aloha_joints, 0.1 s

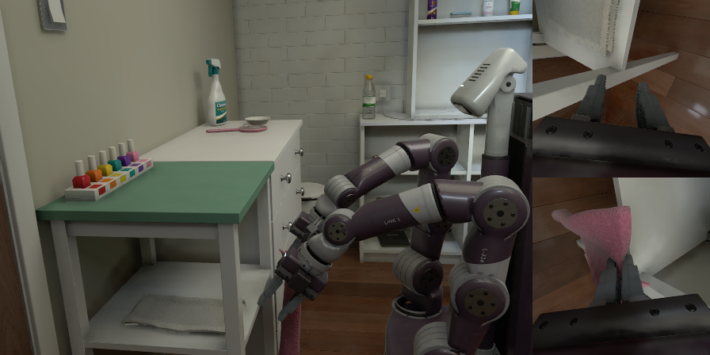R joints -28 -13 -1 125 -26 40 134, 386 -83 572, 57 -1 -82, 82 0 57, 9. L joints -7 -19 0 129 -8 32 103, 390 164 581, 62 0 -78, -78 0 -62, 42. Torso joints 81. Base. Camera 229 1044 1086, 18 -95 -25, -98 -17 -4
[-0.125, -0.340, 0.002, 2.255, -0.141, 0.562, 1.792, 0.44, -0.497, -0.223, -0.011, 2.181, -0.455, 0.700, 2.344, 0.10, 0.081, 0.000, 0.000, 0.000]

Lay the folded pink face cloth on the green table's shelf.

[-0.067, -0.331, -0.063, 2.284, -0.057, 0.634, 1.677, 0.44, -0.540, -0.211, -0.010, 2.163, -0.479, 0.712, 2.400, 0.06, 0.081, 0.000, 0.000, 0.000]
